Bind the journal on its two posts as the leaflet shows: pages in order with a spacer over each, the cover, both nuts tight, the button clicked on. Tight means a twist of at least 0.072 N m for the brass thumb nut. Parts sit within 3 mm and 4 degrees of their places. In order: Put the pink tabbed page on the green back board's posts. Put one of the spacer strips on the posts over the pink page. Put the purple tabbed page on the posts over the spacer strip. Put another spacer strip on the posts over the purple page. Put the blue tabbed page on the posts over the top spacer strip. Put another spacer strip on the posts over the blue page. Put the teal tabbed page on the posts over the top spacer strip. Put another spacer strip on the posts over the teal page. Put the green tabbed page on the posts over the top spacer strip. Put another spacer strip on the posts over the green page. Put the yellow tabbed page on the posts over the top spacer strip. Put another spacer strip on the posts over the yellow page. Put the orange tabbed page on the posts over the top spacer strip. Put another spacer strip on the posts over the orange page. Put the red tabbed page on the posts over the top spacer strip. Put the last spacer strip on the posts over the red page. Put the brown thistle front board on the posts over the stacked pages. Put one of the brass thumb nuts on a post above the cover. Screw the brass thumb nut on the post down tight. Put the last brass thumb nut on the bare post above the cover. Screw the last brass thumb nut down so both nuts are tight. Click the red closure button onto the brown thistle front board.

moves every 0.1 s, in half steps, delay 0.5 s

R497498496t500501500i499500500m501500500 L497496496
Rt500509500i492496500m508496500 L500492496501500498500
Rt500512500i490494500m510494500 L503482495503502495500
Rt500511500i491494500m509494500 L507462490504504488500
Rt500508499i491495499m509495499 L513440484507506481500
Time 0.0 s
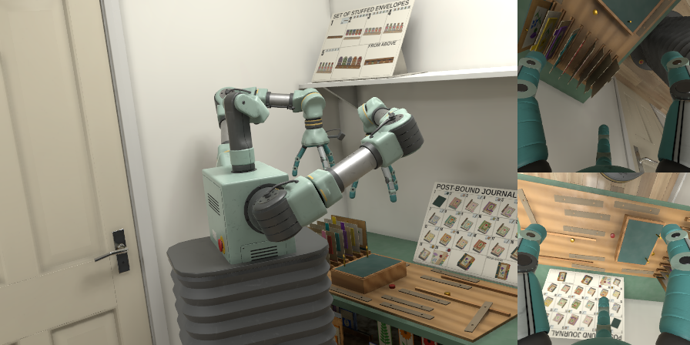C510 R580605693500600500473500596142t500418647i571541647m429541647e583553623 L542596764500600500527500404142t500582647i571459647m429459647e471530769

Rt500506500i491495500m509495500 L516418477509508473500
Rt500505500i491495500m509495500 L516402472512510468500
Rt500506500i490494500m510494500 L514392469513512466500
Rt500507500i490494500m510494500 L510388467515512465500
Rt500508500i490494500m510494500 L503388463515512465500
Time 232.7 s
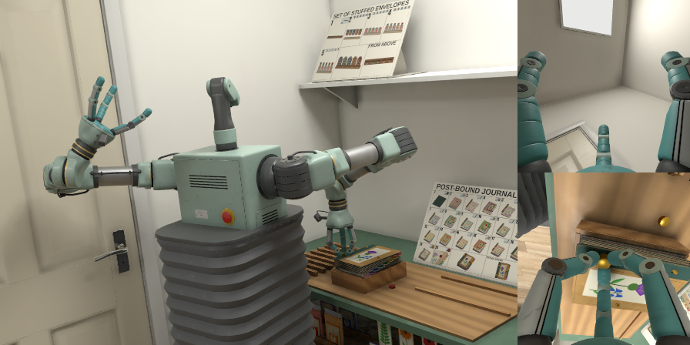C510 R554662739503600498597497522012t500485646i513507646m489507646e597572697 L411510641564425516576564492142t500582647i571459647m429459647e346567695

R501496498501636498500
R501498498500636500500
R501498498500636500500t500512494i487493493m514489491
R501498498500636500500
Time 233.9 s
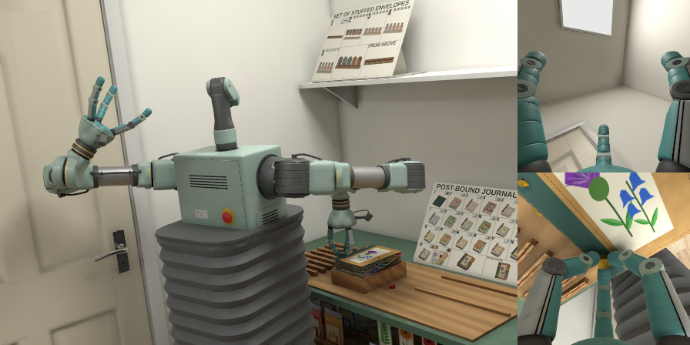C510 R554662739496600499436497423012t500486646i512507646m488507647e601595686 L412510641564425516576564492142t500582647i571459647m429459647e346567695

R498498499500636500500
R498498499500636500500
R498498499500628500500
R498496499500592500500
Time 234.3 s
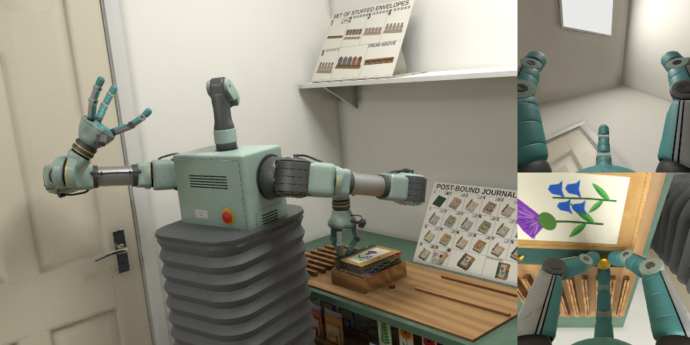C510 R554662739497600502401497485012t500486646i513507646m488507647e600603683 L412510641564425516576564492142t500582647i571459647m429459647e346567695

R498496499500550500500t500509496i490494494m510491493
R501494498500518500500t500503499i496498498m504497498
R501494498500506500500t500499500i501501500m499500500
Rt500498500i502501500m498501500
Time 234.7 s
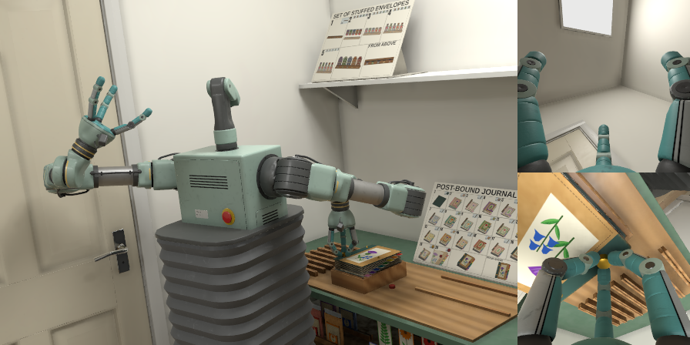C510 R554662739499600504430497571012t500486646i513507646m488507647e597611682 L412510641564425516576564492142t500582647i571459647m429459647e346567695

Rt500497500i502502500m497501500
Ri502501500m497501500
hold
Rm497502500
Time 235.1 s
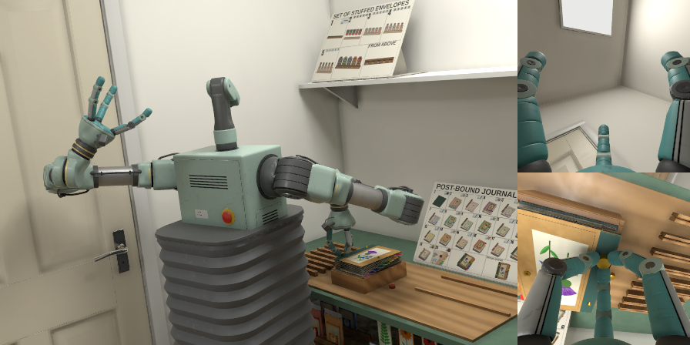C510 R554662739501600504465497594013t500485647i513507646m488507647e596615683 L412510641564425516576564492142t500582647i571459647m429459647e346567695

R498498499500492500500t500499500
R498498499500456500500i500501500
R498498499500416500500
R501498498500384500500
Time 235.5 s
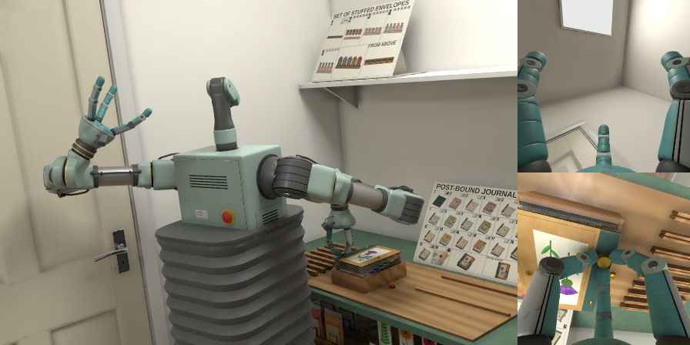C510 R555662739501600504466497594018t500482647i516509646m486508647e596615682 L412510641564425516576564492142t500582647i571459647m429459647e346567695

R501498498498374499500
R501498498498372499500
R500496500500372500500
R498496499499372502500
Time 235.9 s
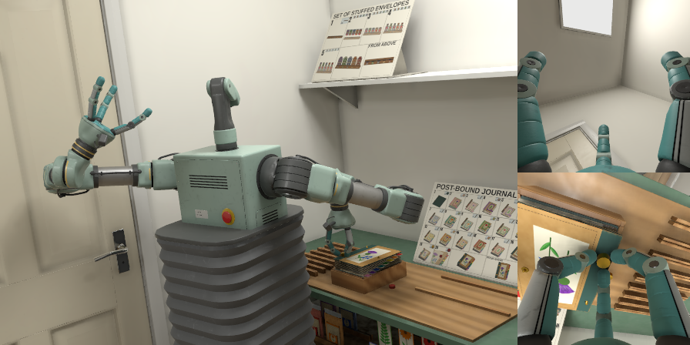C510 R554662739500600503453497588023t500481647i517509647m483510647e596614683 L412510641564425516576564492142t500582647i571459647m429459647e346567695

R498496499499372502500
R498498499500372500500i501500500
R500498500500372500500
R501498498500374500500
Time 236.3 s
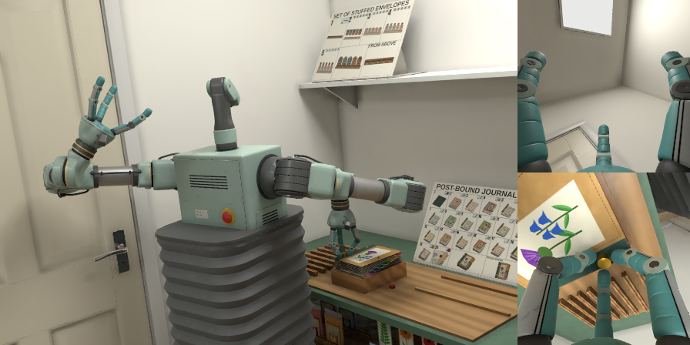C510 R554662739499600502405498532023t500481647i517510647m483510647e599607683 L412510641564425516576564492142t500582647i571459647m429459647e346567695

R501498498500374500500
R499498497500372500500
R498496499500372500500
R498496499498372499500
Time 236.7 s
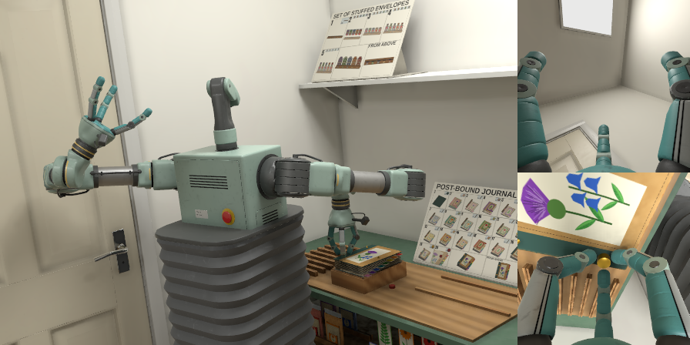C510 R554662739497600500410497456023t500481647i517510647m483510647e600599685 L412510641564425516576564492142t500582647i571459647m429459647e346567695

R498496499498372499500
R498498499500372500500
R498498499499372502500
R499498497499372502500
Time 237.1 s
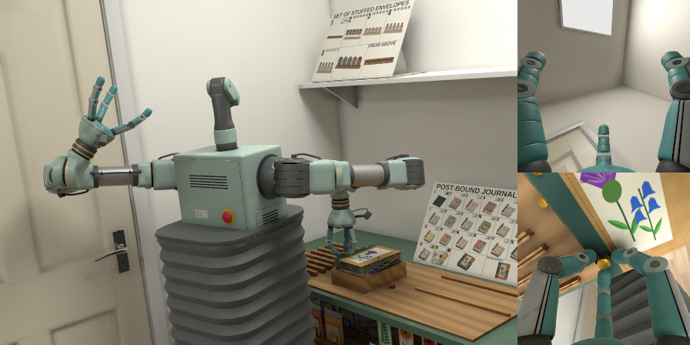C510 R554662739498600498467497406024t500481647i517510647m483510647e601591688 L412510641564425516576564492142t500582647i571459647m429459647e346567695

R499498497500372500500
R499496497500372500500
R499496497500372500500
R501496498498372499500
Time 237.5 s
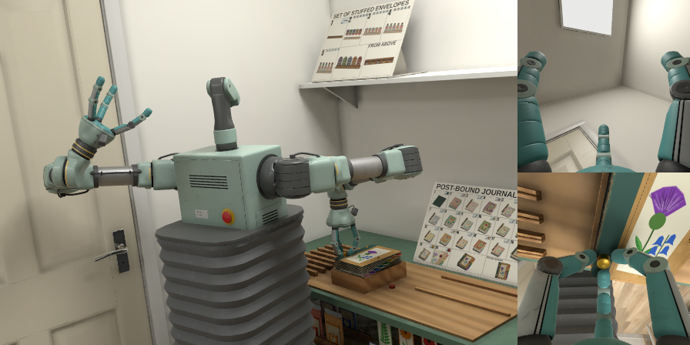C510 R554662739501600497543497410024t500481647i517510647m483510647e600584692 L412510642564425516576564492142t500582647i571459647m429459647e346567695

R499498497498372499500
R498498499500372500500
R499498497499372502500
R501498498499372502500
